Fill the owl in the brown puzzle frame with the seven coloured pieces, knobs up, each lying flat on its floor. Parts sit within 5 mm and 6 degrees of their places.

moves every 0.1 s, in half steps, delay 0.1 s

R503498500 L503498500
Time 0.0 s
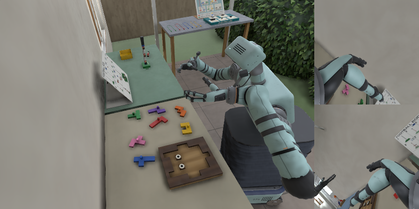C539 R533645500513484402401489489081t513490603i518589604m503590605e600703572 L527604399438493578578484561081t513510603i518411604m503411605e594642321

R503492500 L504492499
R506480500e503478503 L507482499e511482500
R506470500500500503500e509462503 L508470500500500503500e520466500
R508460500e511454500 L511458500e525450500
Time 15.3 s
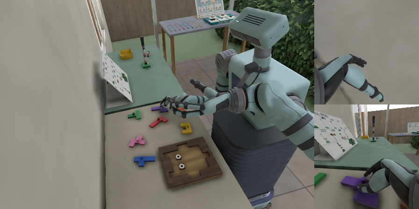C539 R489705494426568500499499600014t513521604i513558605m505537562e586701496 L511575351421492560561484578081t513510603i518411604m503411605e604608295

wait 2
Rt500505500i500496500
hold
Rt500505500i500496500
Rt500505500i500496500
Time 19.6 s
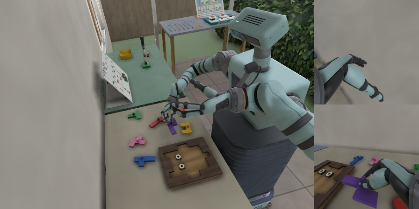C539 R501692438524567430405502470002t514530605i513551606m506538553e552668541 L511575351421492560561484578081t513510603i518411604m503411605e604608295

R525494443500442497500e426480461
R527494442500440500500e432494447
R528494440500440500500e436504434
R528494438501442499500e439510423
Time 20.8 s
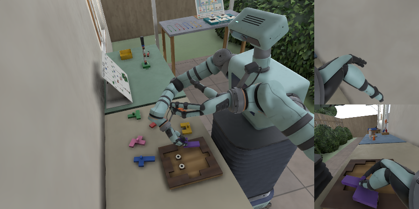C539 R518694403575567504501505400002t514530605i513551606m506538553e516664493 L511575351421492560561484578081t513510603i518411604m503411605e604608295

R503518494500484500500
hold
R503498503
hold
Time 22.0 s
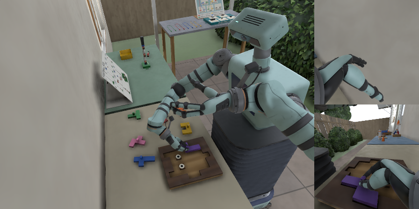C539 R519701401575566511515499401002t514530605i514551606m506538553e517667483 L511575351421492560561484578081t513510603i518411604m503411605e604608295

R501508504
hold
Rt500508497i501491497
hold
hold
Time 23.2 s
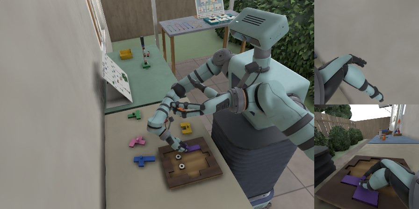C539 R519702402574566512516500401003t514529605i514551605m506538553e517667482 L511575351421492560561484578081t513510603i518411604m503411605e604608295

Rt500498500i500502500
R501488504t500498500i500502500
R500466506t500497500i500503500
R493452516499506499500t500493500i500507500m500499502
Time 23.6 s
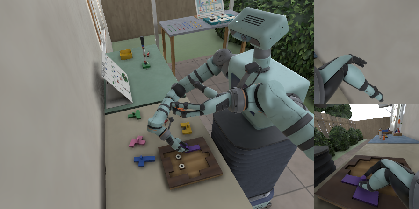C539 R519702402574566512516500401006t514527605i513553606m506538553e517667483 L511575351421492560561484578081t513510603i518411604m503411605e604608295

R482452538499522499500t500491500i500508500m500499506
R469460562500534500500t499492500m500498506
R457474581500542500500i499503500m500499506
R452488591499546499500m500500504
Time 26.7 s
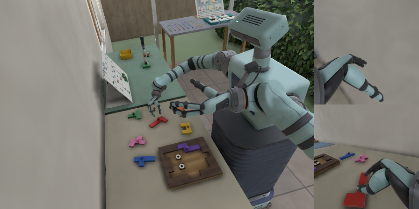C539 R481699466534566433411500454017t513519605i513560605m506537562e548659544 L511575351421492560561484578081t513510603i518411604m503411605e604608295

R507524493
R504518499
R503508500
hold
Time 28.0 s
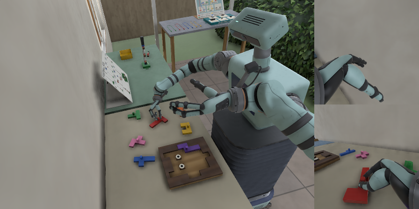C539 R482706464534566433411500454005t513526605i513550606m506537562e549663542 L511575351421492560561484578081t513510603i518411604m503411605e604608295

Rt500509497i501491496m500500497
hold
R503492500
R503484500t501509498m500500497
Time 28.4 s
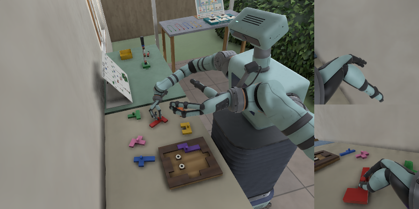C539 R482706464534566433411500454004t513527604i513548605m506537560e549663542 L511575351421492560561484578081t513510603i518411604m503411605e604608295

R501470499
R501456499
R501452501m500500497
R501456501
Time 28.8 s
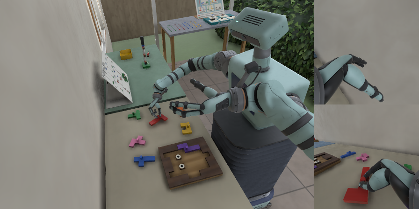C539 R482700464534566433411500454003t513527605i513549605m506537557e548659544 L511575351421492560561484578081t513510603i518411604m503411605e604608295

R503468500500500500500
Rm500500498
hold
hold
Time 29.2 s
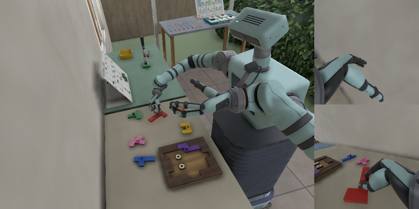C539 R483694464534567434411500454003t513527605i513549605m506537555e548655546 L511575351421492560561484578081t513510603i518411604m503411605e604608295

R510494476500504500500
R520492449501508499500
R526492425501510499500
R533490409500512500500
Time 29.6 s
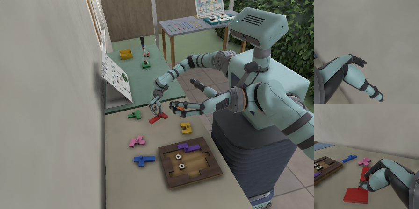C539 R484693459532567433410501457003t513527605i513549605m506537553e546654546 L511575352421492560561484578081t513510603i518411604m503411605e604608295

R538490402500514500500
R538490399499514499500e477554455
R538490399499516499500e490588436
R535492402500518500500e495594422
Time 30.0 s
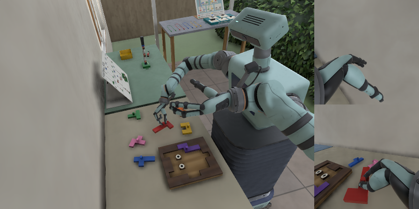C539 R491692437526566430406502466003t513527605i513549605m506537553e540659539 L511575351421492560561484578081t513510603i518411604m503411605e604608295

R535494402500516500500
R536496401500516500500
R535496402500516500500
R536496401499516499500
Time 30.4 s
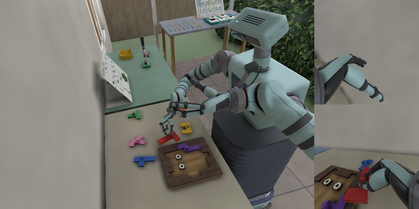C539 R499692415518566427402502478003t513527605i513549605m506537553e539678520 L511575351421492560561484578081t513510603i518411604m503411605e604608295

R536498401499516499500
R536498401501516499500
R536500404501516499500e521528385
R535504408500514500500e509510402
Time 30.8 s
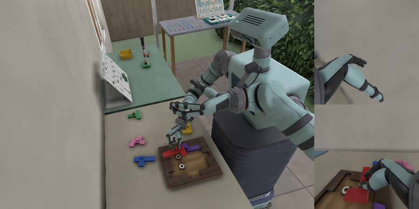C539 R506691392510566426401504490003t513527605i513549605m506537553e543690494 L511575351421492560561484578081t513510603i518411604m503411605e604608295

R531510421500512500500e500498424
R524516439500510500500e505498441
R515524465500508500500e511502466
R508526486499504499500
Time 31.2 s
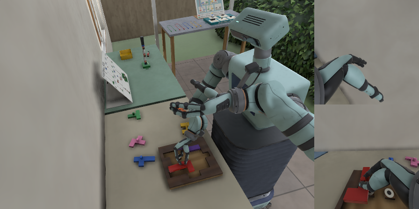C539 R512694374503566425400504500003t513527605i513549605m506537553e544691476 L511575351421492560561484578081t513510603i518411604m503411605e604608295

R503516497
hold
hold
hold
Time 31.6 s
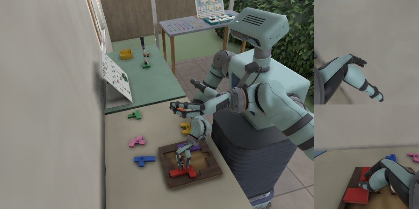C539 R513698372502566425400504502003t513527605i513549605m506537553e546692475 L511575351421492560561484578081t513510603i518411604m503411605e604608295

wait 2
R501498504
R500498506
Rt502509497i501493498m500501499
hold
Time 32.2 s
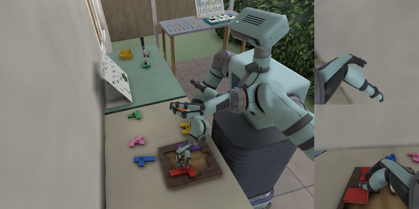C539 R512698372502566425400504502003t513527605i513549605m506537553e546692475 L511575351421492560561484578081t513510603i518411604m503411605e604608295

hold
R501494504501502501500
R501492504504502501500
R501498504
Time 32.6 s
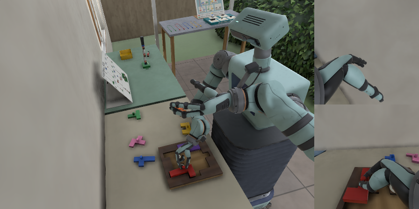C539 R512698372501567425400504503003t514528604i513550606m506538553e546692475 L511575351421492560561484578081t513510603i518411604m503411605e604608295

R500504503
R500508503
R501510501
R500510500
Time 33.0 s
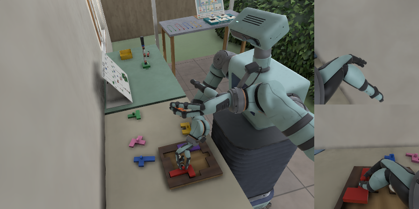C539 R512700373501567426400504503003t514528604i513550606m506538553e546692475 L511575351421492560561484578081t513510603i518411604m503411605e604608295

R500508500
hold
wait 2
Rt501504499i501496499
Rt501500500i500499500
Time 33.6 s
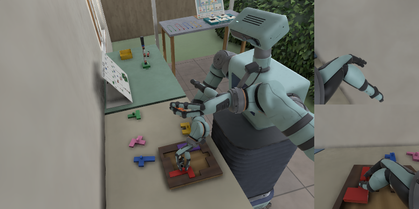C539 R512701372501567426400504503004t513528604i513550606m506538553e547692475 L511575351421492560561484578081t513510603i518411604m503411605e604608295

Rt500499500i500501500
R500492503t500499500i500502500
R499472507500502500500t500498500i500503500
R496452513499504501500t500497500i499503500e494496494
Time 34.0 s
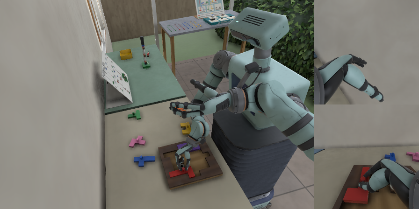C539 R512700372500567426400504503006t513526604i513551606m506538553e546692475 L511575351421492560561484578081t513510603i518411604m503411605e604608295

R482450538499514501500t500491500i499509500m500498503e486494511
R464458565499526501500i500509500m500499503e486496526
R455474579499532501500t500494500m499500505e500504534
R452488588499534501500m499500505e514510537
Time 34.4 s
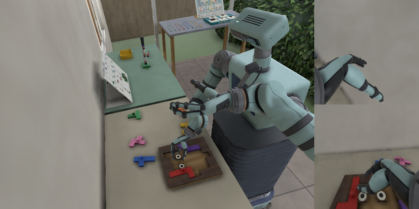C539 R506691383490566426401503517018t513518604i513560606m506537555e545692478 L511575351421492561561484578081t513510603i518411604m503411605e604608295

R451496589499534501500m500500505e520512537
R451498589499534501500m500500504
R451498589499534501500m500500503
R450498588500534503500
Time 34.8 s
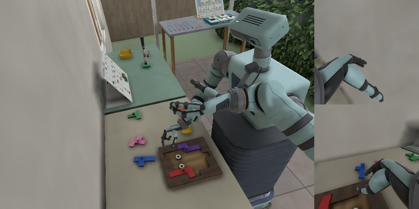C539 R494690402471565430409503541020t513517604i513562606m505537561e549694486 L511575351421492561561484578081t513510603i518411604m503411605e604608295

R450498588500534503500
R451500589500534503500
R450500591500536503500e509502520
R450498588500536503500e502498518
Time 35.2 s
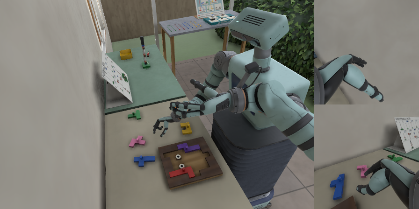C539 R482690422454564439422502562020t513517604i513562606m505537562e554696491 L511575351421492560561484578081t513510603i518411604m503411605e604608295

R450500588500534503500e500498514
R450500588500534503500e497498511
R450498588500536503500e493498507
R450498588500536503500e490496504
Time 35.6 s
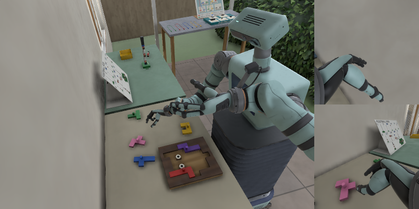C539 R470690441439563453440501580020t513517604i513562606m505537562e554696495 L511575351421492560561484578081t513510603i518411604m503411605e604608295

R450498588500534503500e487494504
R448500589500534503500e483492503
R450504588500534503500e482490499
R450506585501534501500e482492493
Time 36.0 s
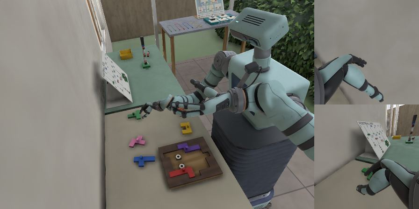C539 R458691461428562470462501593020t513517604i513562606m505537562e551695496 L511575351421492560561484578081t513510603i518411604m503411605e604608295

R454510578501532501500e483494486
R462516567501528501500e489496480
R471516552500520503500e490496487
R478516540501514501500
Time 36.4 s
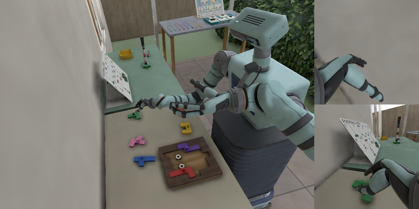C539 R449693477422562486483501599020t513517604i513562606m505537562e548693494 L511575351421492560561484578081t513510603i518411604m503411605e604608295

R489510523
hold
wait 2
R501498501
hold
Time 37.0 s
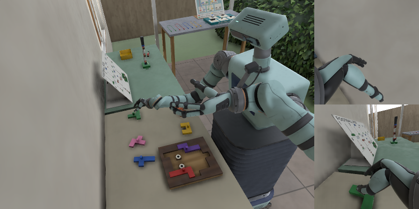C539 R446696481422561490487500599020t513517604i513562606m505537562e547693494 L511575351421492560561484578081t513510603i518411604m503411605e604608295

hold
R501498501
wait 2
R494512500t500503500i500497499
R486526497t500504500i500494499
R486530497t500502500i500498500e497500483
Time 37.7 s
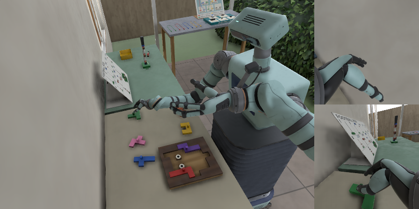C539 R445698481422561490487500599018t513518604i513560605m505537562e546693494 L511575351421492560561484578081t513510603i518411604m503411605e604608295

R490530499t500502500i500497500e500502483
R494526500t499500500i500501500
R499518501
R501508501
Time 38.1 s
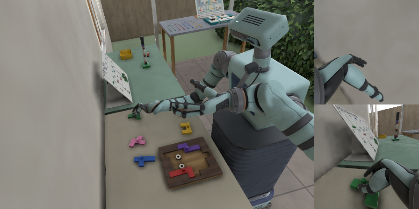C539 R443705480422561490487500599015t513520604i513558605m505537562e546693491 L511575351421492560561484578081t513510603i518411604m503411605e604608295

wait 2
Rt500503500i499498500
Rt500505500i499496500
hold
Rt500505500i500495500
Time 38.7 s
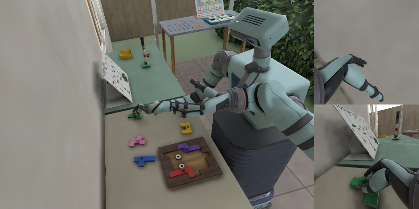C539 R443706480422561490487500599013t512522604i513557605m505537562e546693491 L511575351421492560561484578081t513510603i518411604m503411605e604608295

Rt500504500i500495500
Rt500504500i500495500
Rt500504500i500495500
Rt500504500i501495500
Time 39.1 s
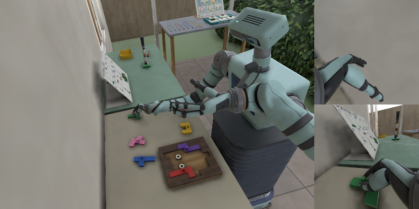C539 R443706480422561490487500599006t513526604i513553605m505537562e546693491 L511575351421492560561484578081t513510603i518411604m503411605e604608295

Rt501503499i501496499
Rt501507497i501493497m500500498
R501496501t501508497i501492497m500500497
R501488501t500509497i501491497
